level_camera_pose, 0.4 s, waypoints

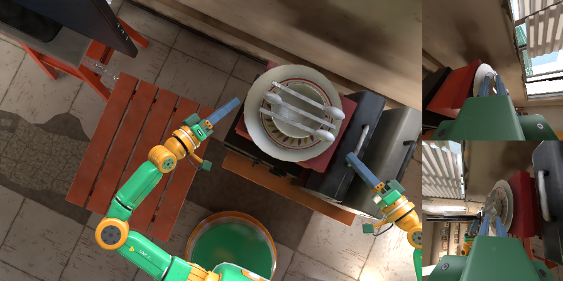R 344 957 21, -55 32 77, 24 95 -23, 13. L 50 964 161, 74 24 62, 34 -94 -4, 13. Camera 1879, -1 100 7, 100 1 0
R586739255445532577524595477013 L512741290574524562534406496013

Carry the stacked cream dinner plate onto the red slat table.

R585756256 L514757290
